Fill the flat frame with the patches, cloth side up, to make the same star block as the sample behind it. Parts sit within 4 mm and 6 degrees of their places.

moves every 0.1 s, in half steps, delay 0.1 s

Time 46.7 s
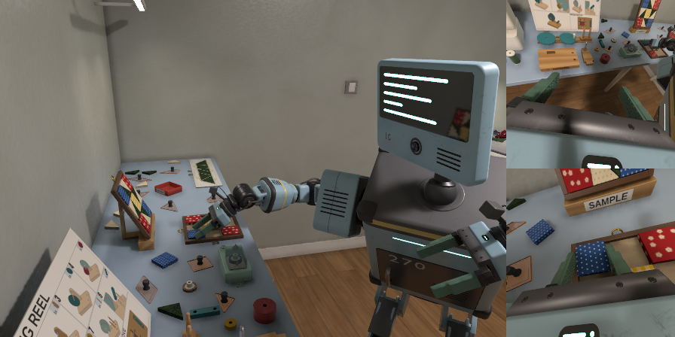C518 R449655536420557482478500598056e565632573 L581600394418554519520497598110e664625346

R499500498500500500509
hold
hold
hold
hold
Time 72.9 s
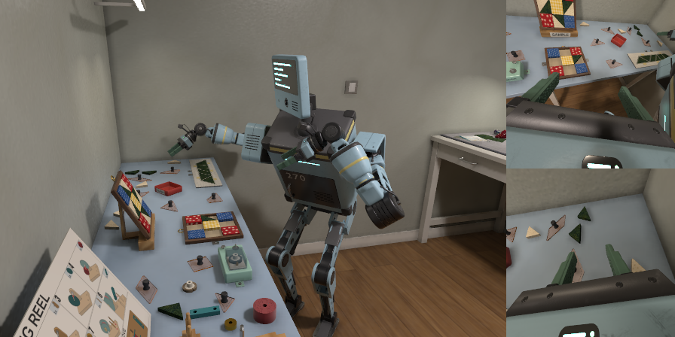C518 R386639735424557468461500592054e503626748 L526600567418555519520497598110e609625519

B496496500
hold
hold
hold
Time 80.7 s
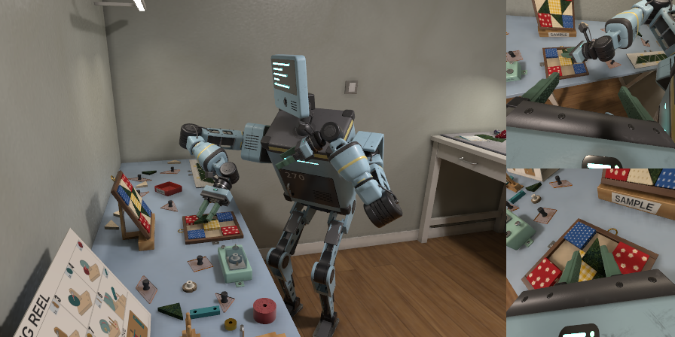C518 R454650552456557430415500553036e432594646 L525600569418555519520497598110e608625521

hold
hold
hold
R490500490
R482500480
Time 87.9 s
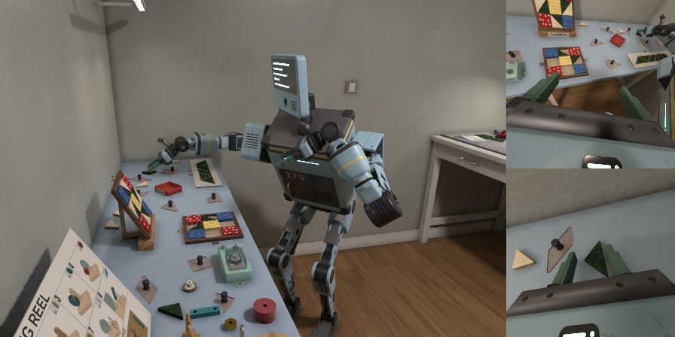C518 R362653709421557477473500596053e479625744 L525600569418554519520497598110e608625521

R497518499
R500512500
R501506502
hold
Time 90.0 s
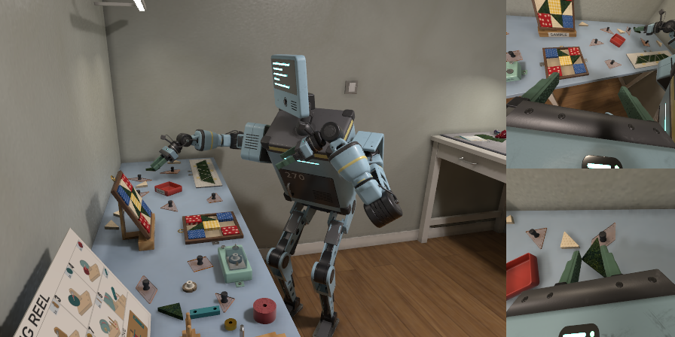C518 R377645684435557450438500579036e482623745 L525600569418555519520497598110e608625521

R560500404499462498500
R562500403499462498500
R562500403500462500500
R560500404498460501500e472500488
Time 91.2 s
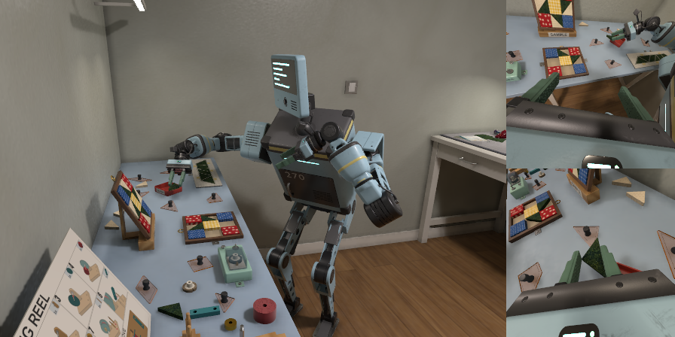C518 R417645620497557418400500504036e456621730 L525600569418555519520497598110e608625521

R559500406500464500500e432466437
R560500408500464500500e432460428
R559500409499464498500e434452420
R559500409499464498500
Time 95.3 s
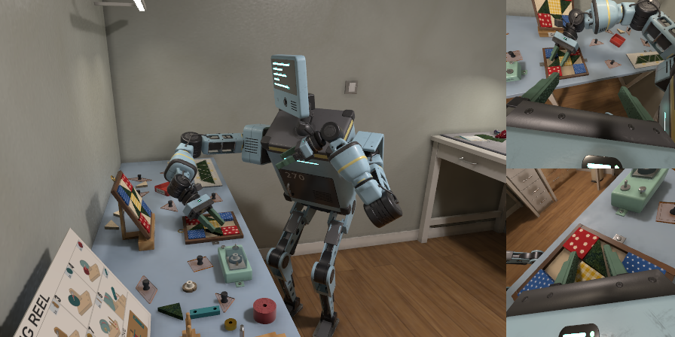C518 R470653543571556457448500414047e432602641 L525600569418554519520497598110e608625521

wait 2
R498488501500502500500
R499474505500504500500
R492466523500510500500
R485466543500516500500e484480564
R474474568500524500500e480484599
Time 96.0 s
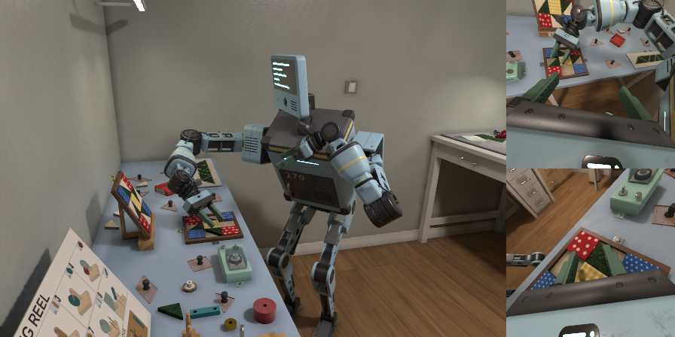C518 R469648546568556453443500418047e430598649 L525600568418554519520497598110e608625521

R467482588503530501500e486484621 Le500500500
R465490596502532499500
R466496598500532500503
R464500599500532500500
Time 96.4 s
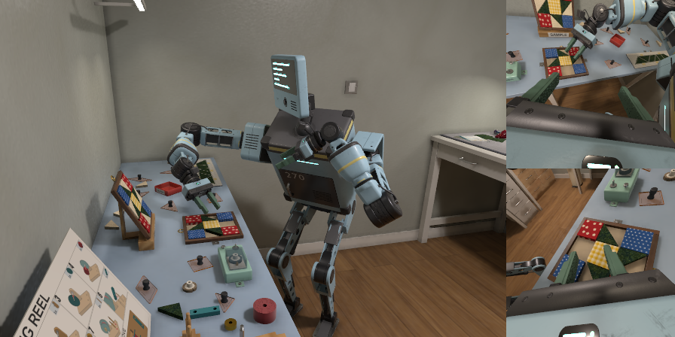C518 R461645565555557439426500433048e429596677 L525600569418554519520497598110e608625521

R464498599500530500500
R465498600500530500500
R465500600502532499500
R464500599502532499500
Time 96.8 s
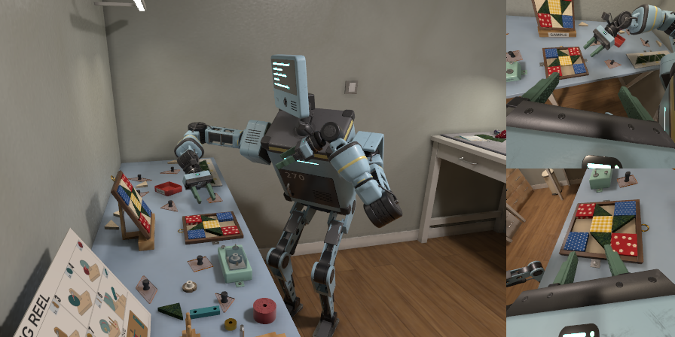C518 R453644587539557427412500453050e437608707 L525600569418554519520497598110e608625521

R462500600500532500500e581588610
R461500601501534502500
R459502602503534501500
R457502603503532501500
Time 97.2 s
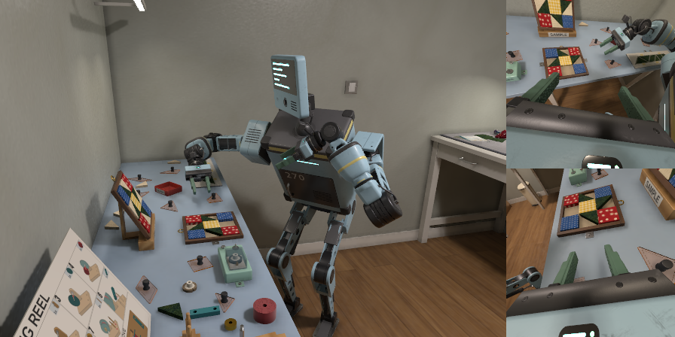C518 R445644609519557420403500477050e456626729 L525600569418554519520497598110e608625521

R458502604502532499503
R458500604502534499500e604532553
R459500606503534501500
R457502607503534501500
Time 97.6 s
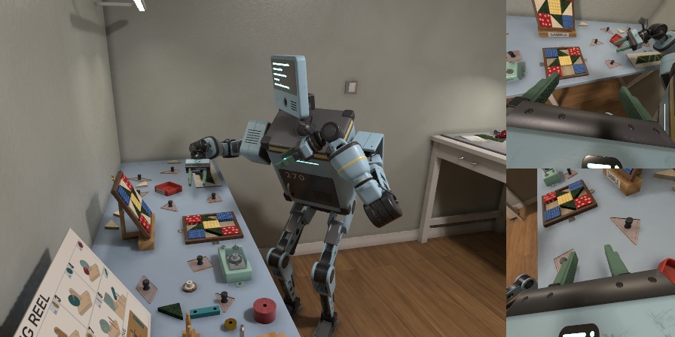C518 R436644631498557418400500502050e479635741 L525600569418554519520497598110e608625521

R456502605503534501500
R456500605502534499500
R459500606500534500500
R459500606500534500500
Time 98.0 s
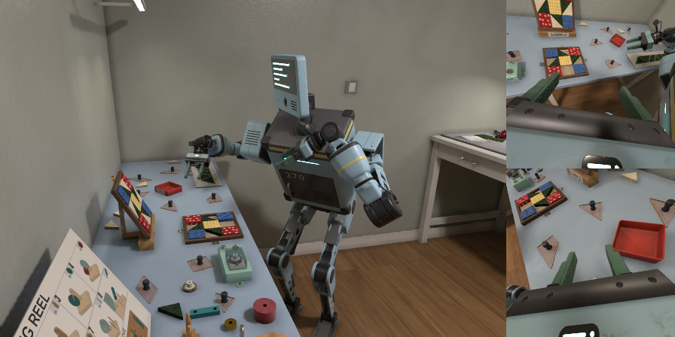C518 R427644655477558421404500528053e498638745 L525600569418554519520497598110e608625521

R459500606502534499500
R457502607502536499500e551490508
R459502606501536502500
R459500606501534502500
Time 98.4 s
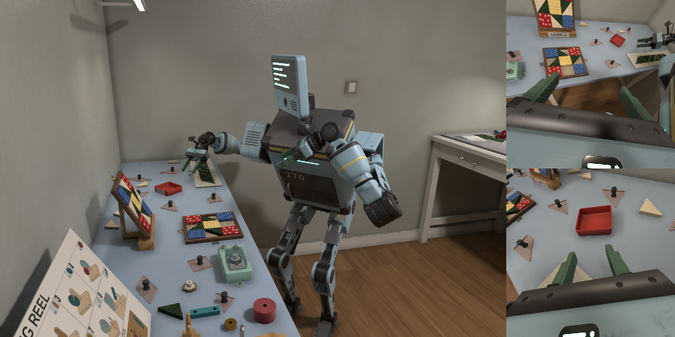C518 R418645679458558430415501552053e510638746 L525600569418554519520497598110e608625521

R457500607502534499500
R457500607502536499500
R458500609500536500500
R458500609500536500500
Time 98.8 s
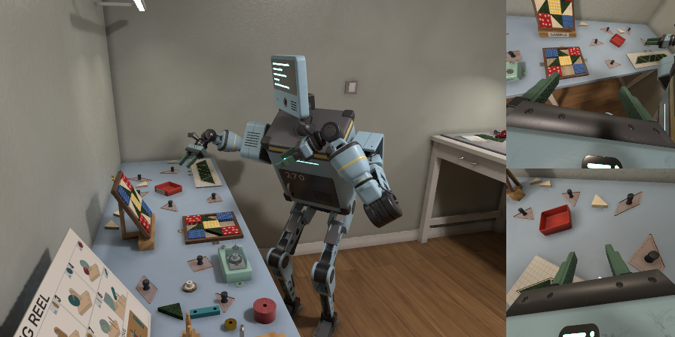C518 R409644702441558444431500573053e514636747 L525600569418554519520497598110e608625521

R460500608500536500500
R460500608500536500500
R458500609502536499500
R458502609502536499500
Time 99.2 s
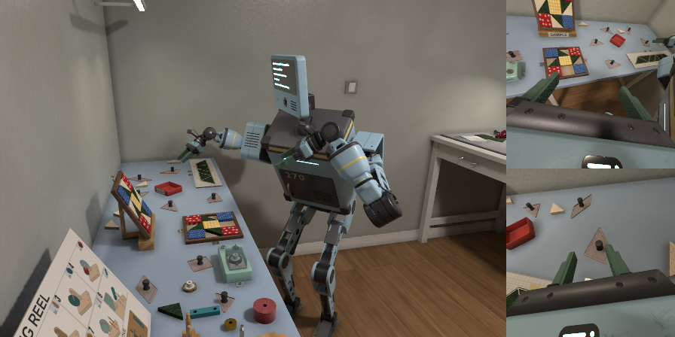C518 R401644726428558462453501588053e514633748 L525600569418554519520497598110e608625521

R460504608500536500500
R463508601501534502500
R466514593503530501500e475498500
R473520573502526499500
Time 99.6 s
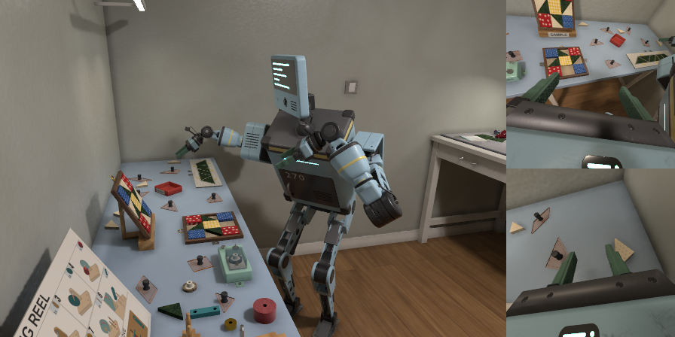C518 R392646749421559481477500597053e509631749 L525600569418554519520497598110e608625521

R480524553500520500500
R488522532500514500500
R495518515500508500500
R498508504
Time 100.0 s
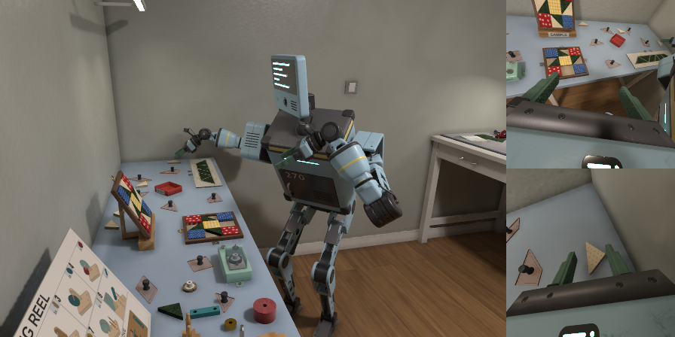C518 R389650759420559492490500600053e507632748 L525600569418554519520497598110e608625521

R498502501
hold
hold
R494504501500502500500
R488510502
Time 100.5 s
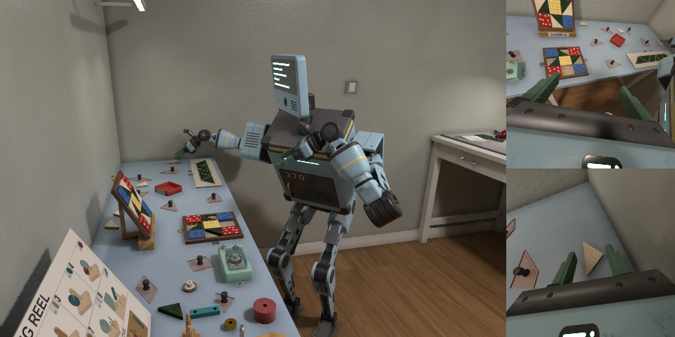C518 R388651760420559493491500600053e507632748 L525600569418554519520497598110e608625521

R487516501
R489520501
R494520501
R498516501
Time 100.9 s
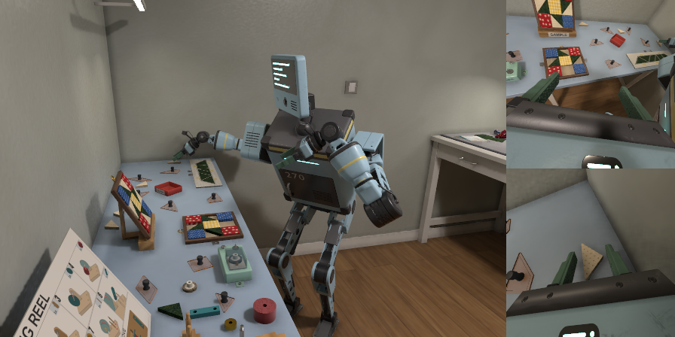C518 R386655760420559493492500600053e505634747 L525600569418554519520497598110e608625521

R500512500
hold
R500502500
R500500500500500500480
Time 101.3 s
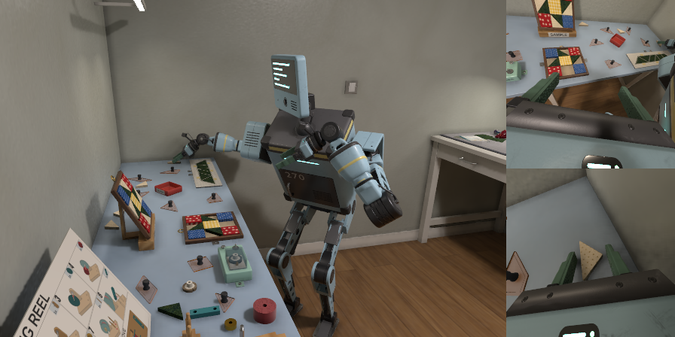C518 R386657760420559493492500600053e505635747 L525600569418554519520497598110e608625521

hold
hold
hold
hold
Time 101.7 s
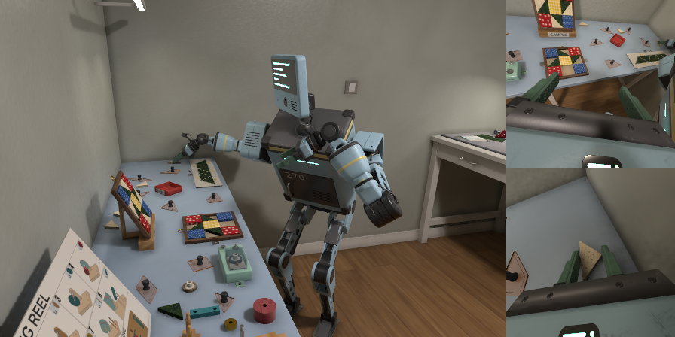C518 R386657760420559493492500600038e505635747 L525600569418554519520497598110e608625521

hold
R500490500500500500495
R500478500500502500504
R501464495500506500500
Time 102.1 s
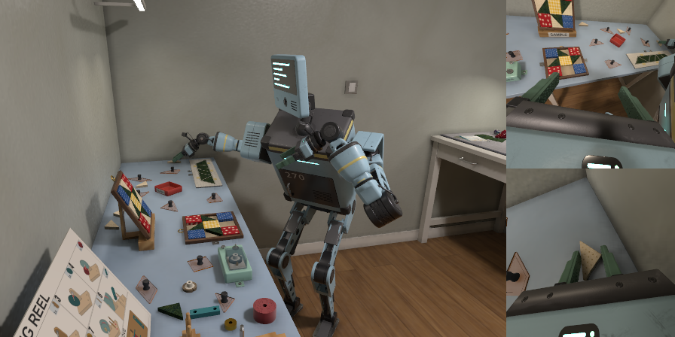C518 R386655760419559494492500600037e505634748 L525600569418555519520497598110e608625521

R503454489500512500500
R503446477500516500500
R505444465500516500500e506480506
R506456462500514500500e505486504
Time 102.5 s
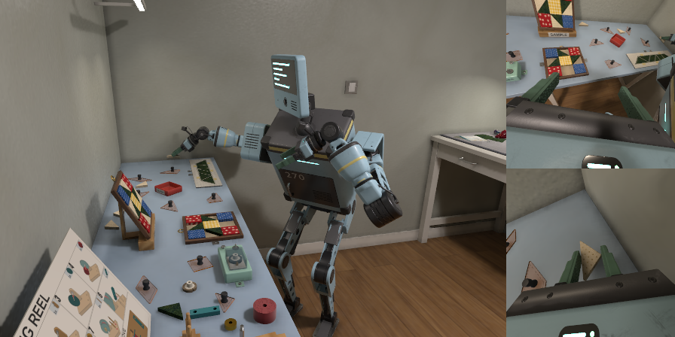C518 R386643755419559503503500600036e506628749 L525600569418554519520497598110e608625521

R506472467500512500500
R504484475500508500500
R502492483498504501500
hold
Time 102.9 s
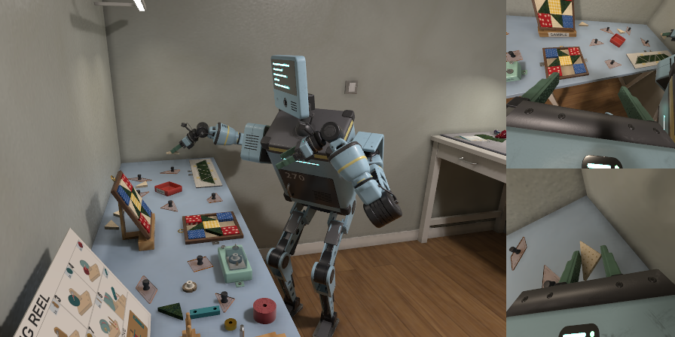C518 R387639750419559508510500600036e506626750 L525600569418555519520497598110e608625521

R501500497500500500500
hold
hold
hold
B501501501
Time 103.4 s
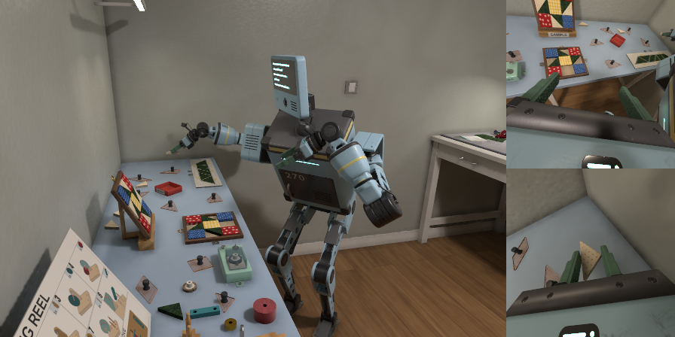C518 R387639749419559508510500600036e506626750 L525600569418554519520497598110e608625521

B502504502
B503508503
B504511504
B506514505
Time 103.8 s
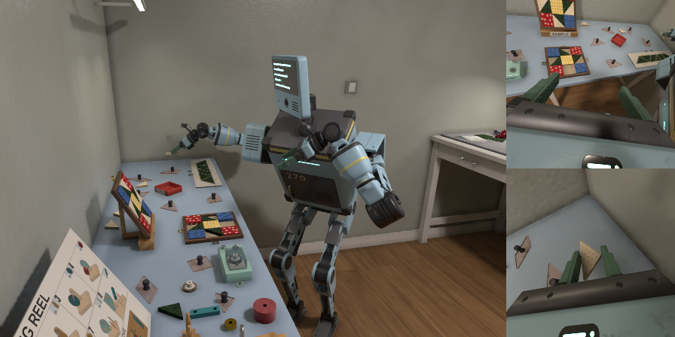C518 R388639745419559507509500600036e507626747 L528600566418555518520497598110e611625518

B507517506
B509520507
B510523508
B510525509
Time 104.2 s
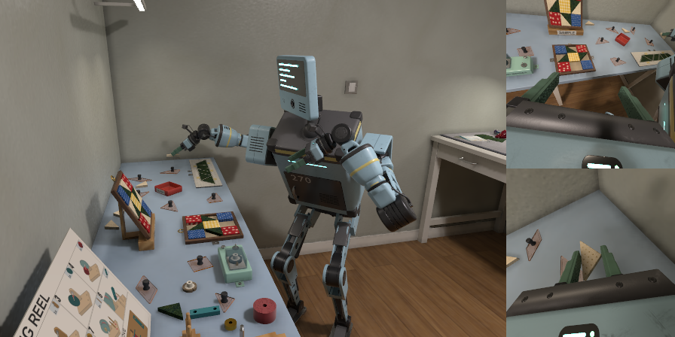C518 R392639734419559506507500600036e511626737 L535600557418555516517497598110e619625511

B511527511
B512530512
B514532512
B514533512
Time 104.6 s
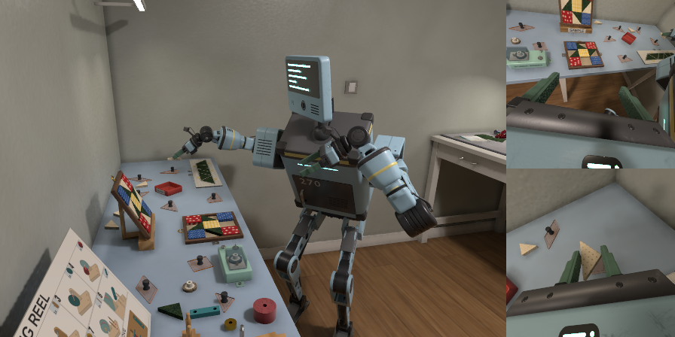C518 R397639716419559503503500600036e516626724 L547600544417555513514497599110e632625502

B515535513
B515536514
B515538514
B516539514
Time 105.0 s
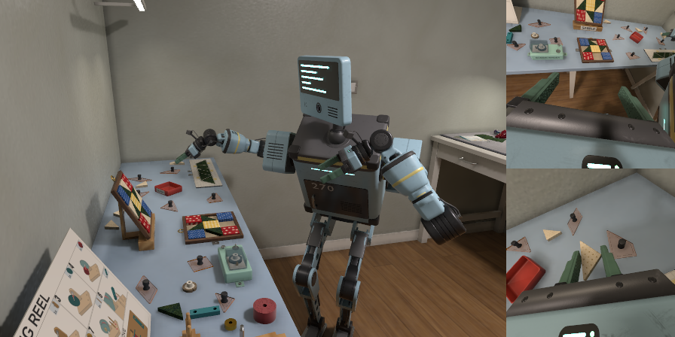C518 R405639694419559499499500600036e523626707 L561600529417555510510497599110e649625490

B516539514
B516539515
B516539515
B517539515
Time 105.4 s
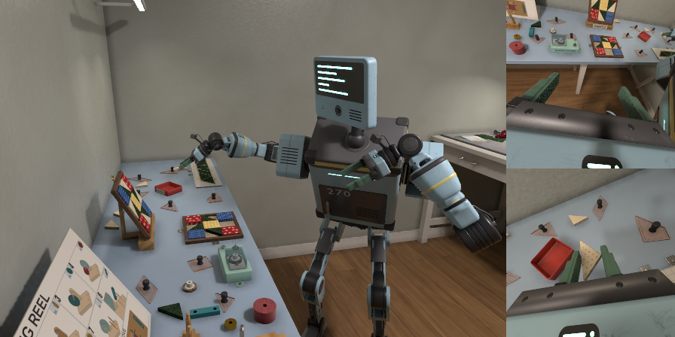C518 R414639672419559496495500600036e532626690 L578600514416555506505497600110e667625478

B517539514
B516538514
B515537514
B514535513
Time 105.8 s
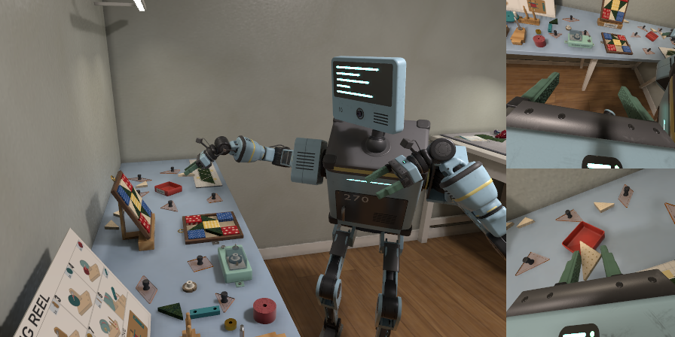C518 R424639650419559492491500600036e541626673 L595600499416554503501497600110e685625468

B514534513
B514533512
B513531511
B512528511
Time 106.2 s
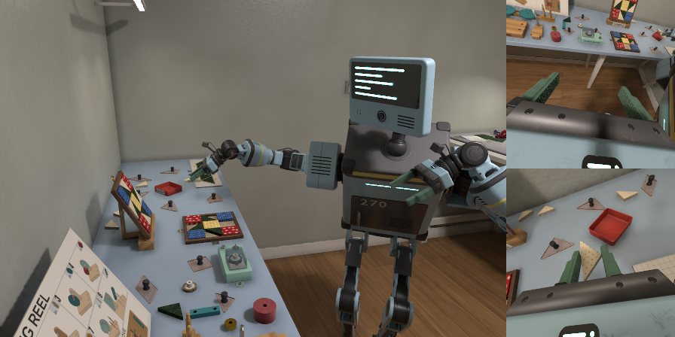C518 R434639631420559489487500599036e549626659 L610600487416554500497497600110e701625459

B511526510
B510524509
B509521508
B508518507
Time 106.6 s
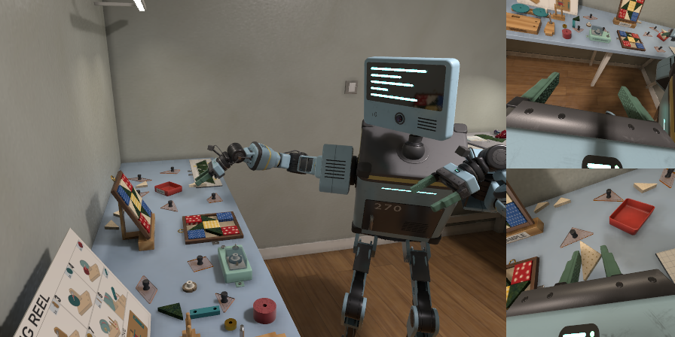C518 R441639618420559487484500599036e556626649 L621600478416554497495497600110e713625453

B506515505
B505512504
B504509504
B503506503
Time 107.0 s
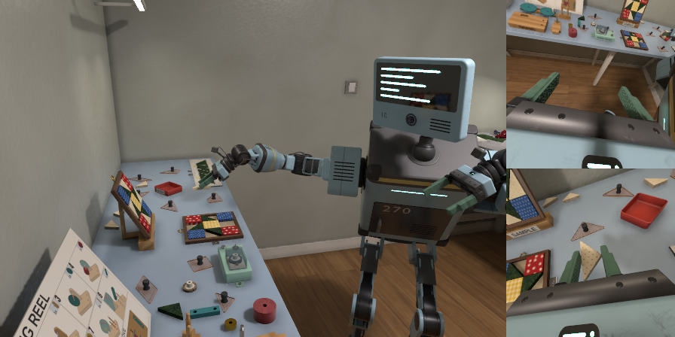C518 R445639611420559486483500598036e559626644 L627600474416554496493497600110e719625450

hold
hold
hold
hold
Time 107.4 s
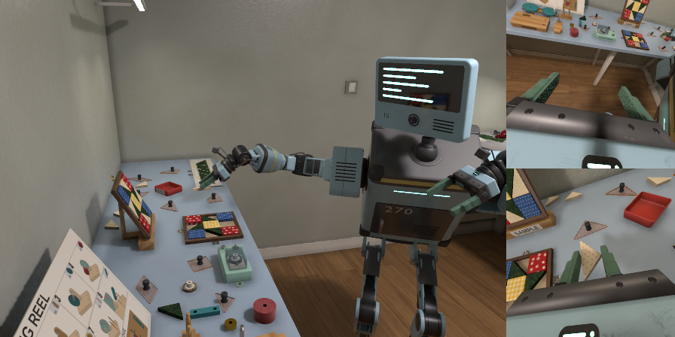C518 R445639610420559486482500598036e560626643 L627600474416555496493497600110e720625450

hold
R505500488500506500500
R511502475500512500500
R519506461500518500500
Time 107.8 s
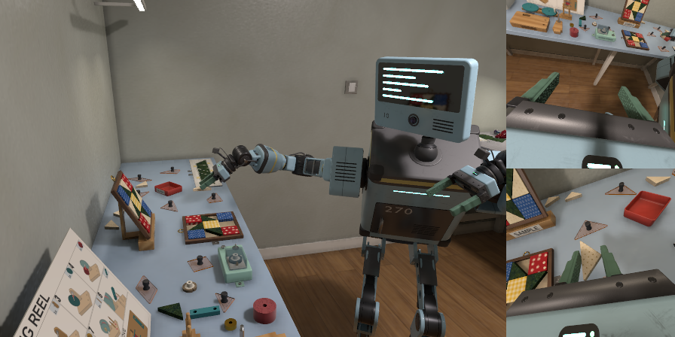C518 R447639608420559489487500599036e559627643 L628600474416555496493497600110e720625450

R523508452499524498500
R527508443499528498500
R529510438500532500500
R531512437500534500500
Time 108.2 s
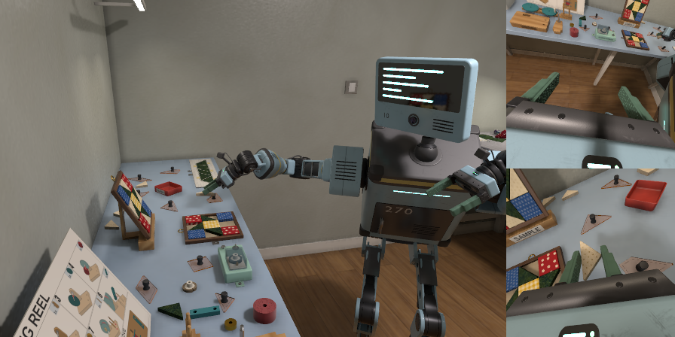C518 R452641596419558506508500600036e554630640 L628600474416555496493497600110e720625450

R531514437499534498500
R531518437499534498500
R532520438501534497500e424486456
R530522444501532497500e426466459
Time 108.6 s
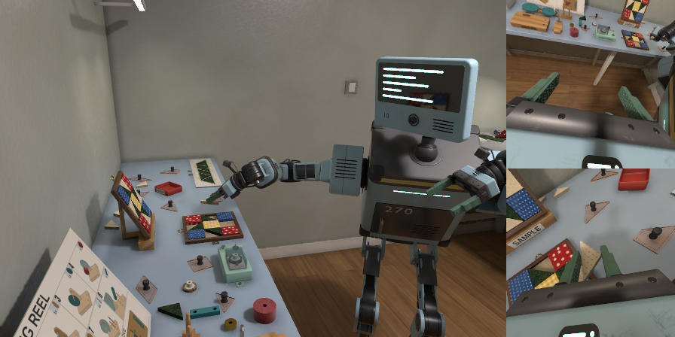C518 R459644582423559527533500594036e540630632 L628600474416555496493497600110e720625450

R527526450499530498500e431452459
R521526460500526500500e441456460
R514524471500520500500e453460467
R509518483499512498500e472470479
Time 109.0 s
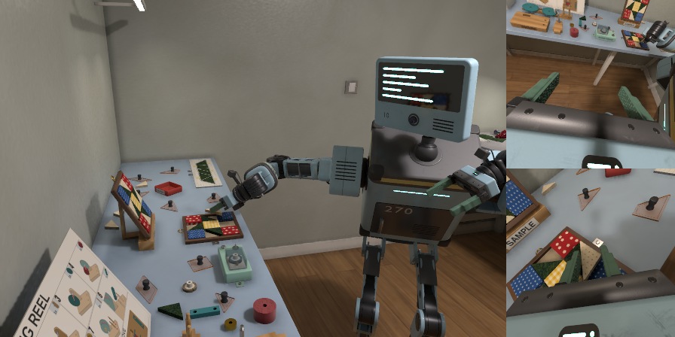C518 R464649573430558541550500586036e527621623 L628600474416555496493497600110e720625450

R506512490499508498500e483482487
hold
hold
hold
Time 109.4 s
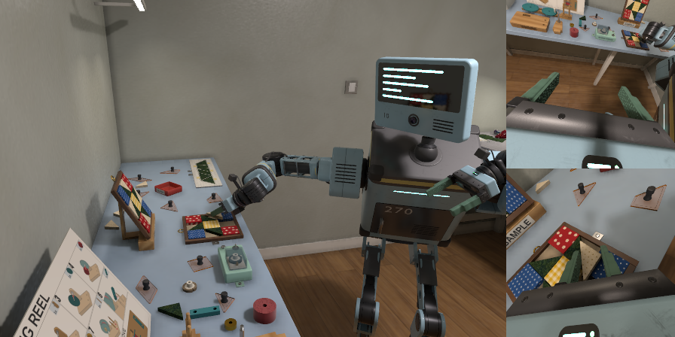C518 R465651571431559543553500585036e525618621 L628600474416554496493497600110e720625450

R500500500
R498500501
R492500507
R484500512e503490505
R482500513e501480506
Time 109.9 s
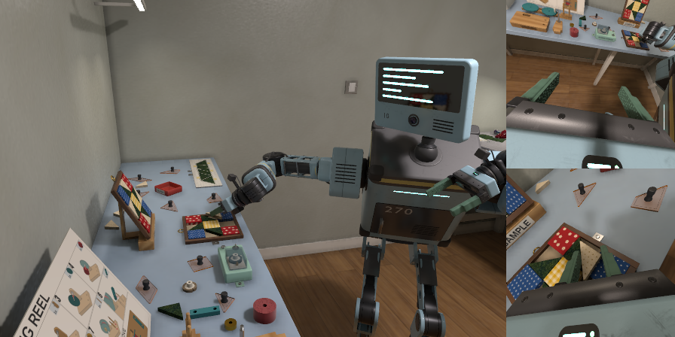C518 R463651573431559543553500585036e525617622 L628600474416554496493497600110e720625450

R484500512e502484503
R489500509e501492502
R491502505500502500500
R497506502
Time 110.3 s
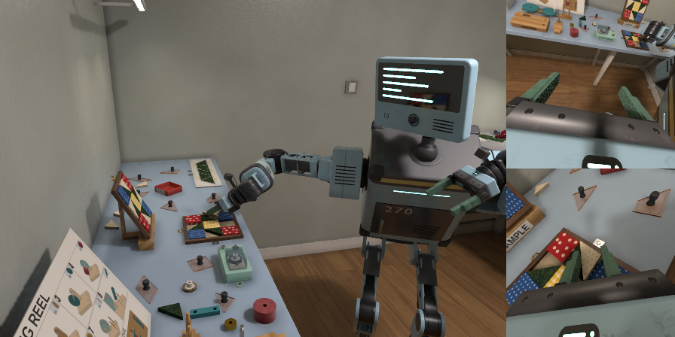C518 R460651575432559544554500584036e525615623 L628600474416554496493497600110e720625450

R500506500
R500506500
R500506500
R500506500
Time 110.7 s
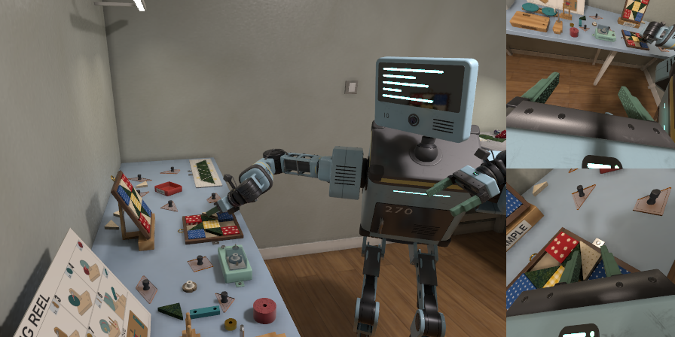C518 R460652575432559544554500584036e525615622 L628600474416554496493497600110e720625450

hold
hold
hold
R500500500500500500511
hold
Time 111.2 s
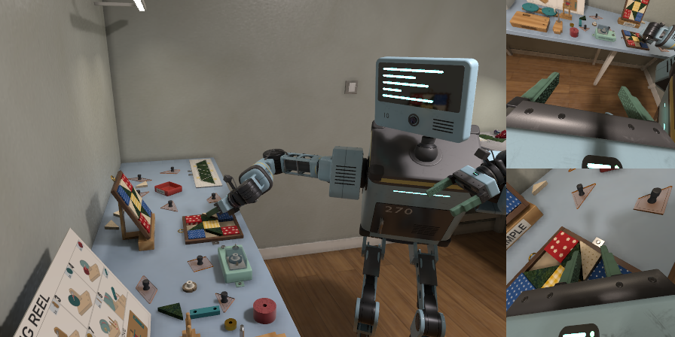C518 R460653575432559544554500584038e525615622 L628600474416554496493497600110e720625450

hold
hold
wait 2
R499488498
R499476494500498500500
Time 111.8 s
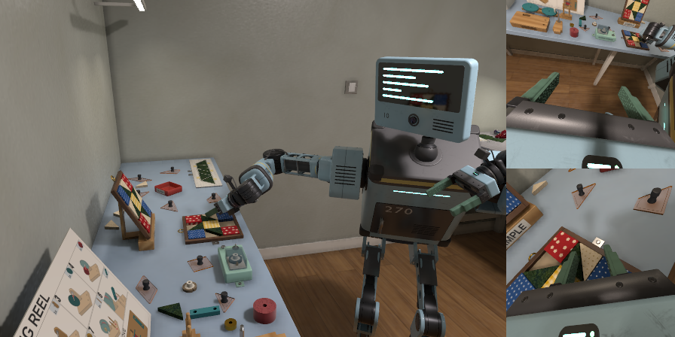C518 R460652575432559544554500584047e525615622 L628600474416554496493497600110e720625450

R500468475500492500500
R500466452500488500504
R498472423500484500500
R495482402501482502504
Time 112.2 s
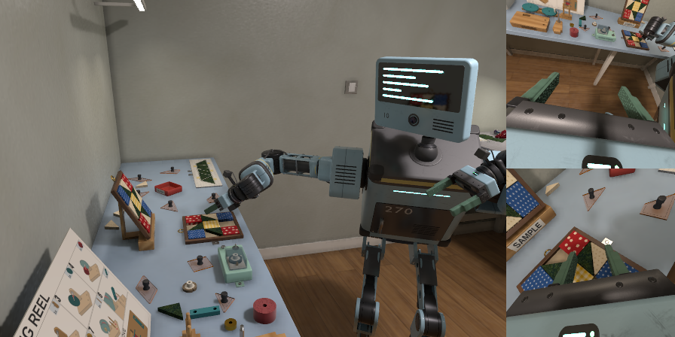C518 R460645564428559538547500588051e521615618 L628600474416554496493497600110e720625450

R496492392501480502500
R497498389500480500503e453480430
R496500387500480500500
R496500387500478500504
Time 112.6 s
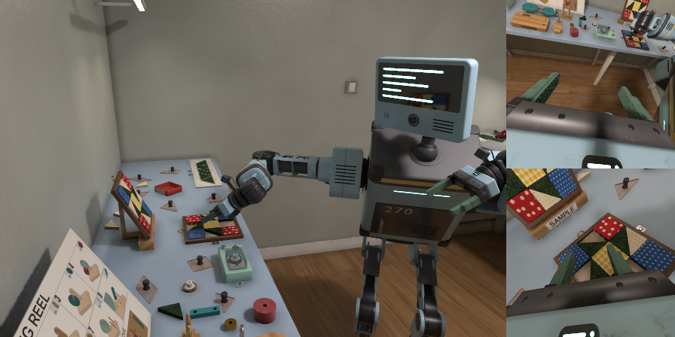C518 R459644540423558527533500594058e511611602 L628600474416555496493497600110e720625450

R496500387500478500500
R497500389500478500503
R496498387498478501500
R496500387499478503504
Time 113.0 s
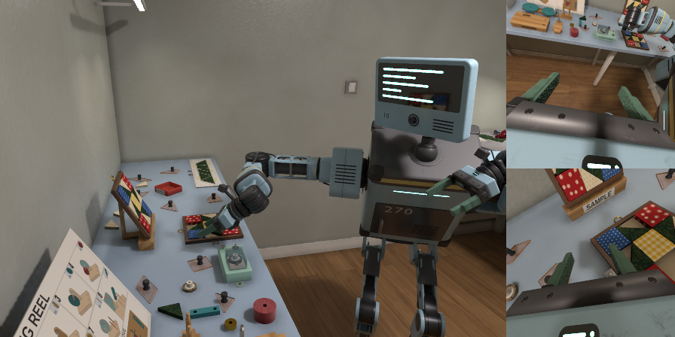C518 R458644515420558514517500599065e505608585 L628600474416555496493497600110e720625450

R496500387501478502500
R496500387500478500500
R497500386498478501500e497490421
R498500388498478501500e500496424
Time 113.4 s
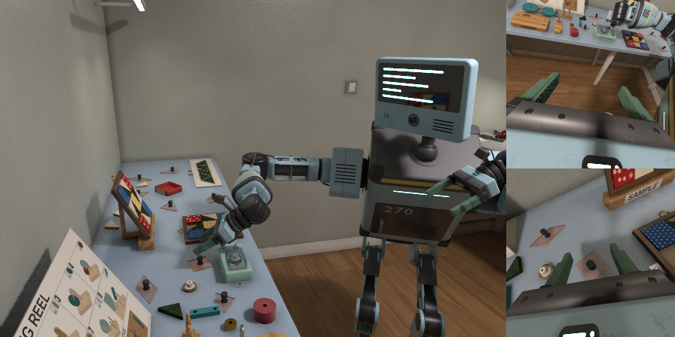C518 R457644490418557501501500600069e503605566 L628600474416555496493497600110e720625450

R497500389500478500500e504496422
R496500387500478500500e508494422
R496502387500478500500
R496504387498478501500e518484418
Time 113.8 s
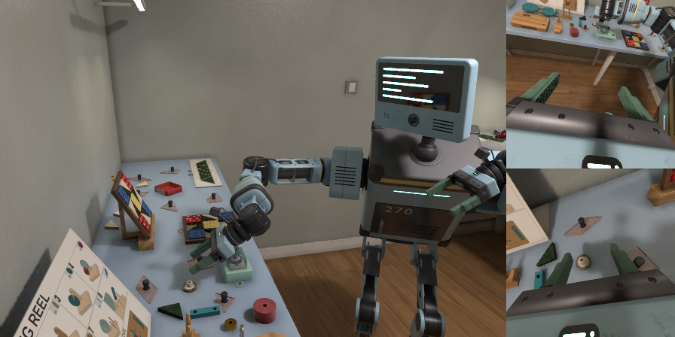C518 R456644465419557488485500599069e505604549 L628600474416555496493497600110e720625450

R496508396498480501500e522486421
R497510405498482501500e523502427
R499520425500484500500
R499526445500488500500
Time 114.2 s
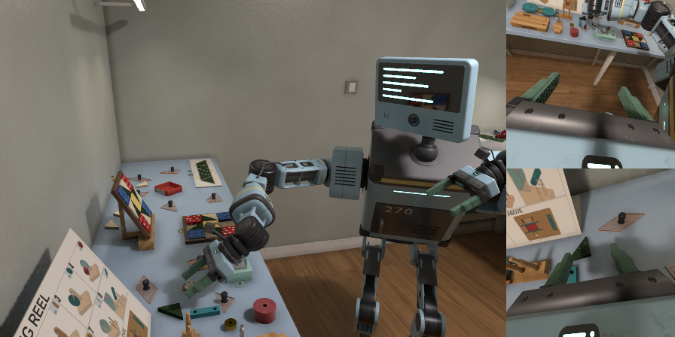C518 R456647444421557477472500596069e510603533 L628600474416555496493497600110e720625450

R497522470498492501500e511500475
R497518486498494501500e505496485
hold
R500504500
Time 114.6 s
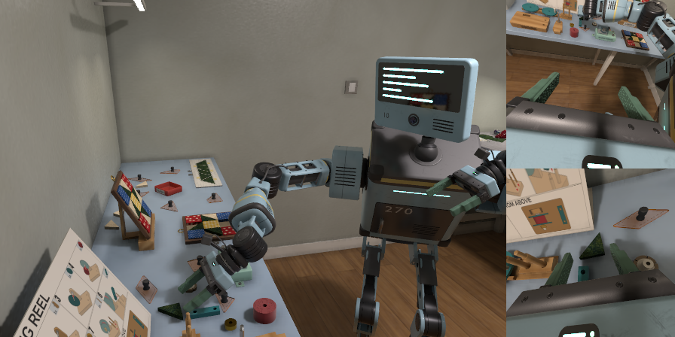C518 R456651440422556473467500595069e512603529 L628600474416554496493497600110e720625450

hold
hold
R494504497
R487508494
R485512495
